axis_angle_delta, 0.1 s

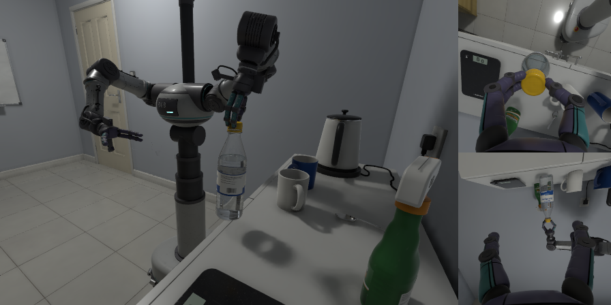R 375 97 166, 8 98 -18, -100 8 0, 83, tips 0 -50 96, 8 49 97, -8 49 97. L 338 432 243, 11 -19 -97, -98 -18 -8, 22, tips 0 17 95, 8 -15 95, -8 -18 96. Camera 720 645 307, -83 -49 -29, -51 86 2

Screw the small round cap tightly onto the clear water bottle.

right position: 0.0 0.0 0.0; thumb: 0.0 0.0 0.0; index: 0.0 0.0 0.0; middle: 0.0 0.0 0.0
left position: -0.6 3.0 0.0; rotation: 0.00 -0.01 1.00 23.4; gripper: 0.7; thumb: 0.0 -3.3 -2.5; index: 0.0 2.7 -1.5; middle: 0.0 3.1 -1.7
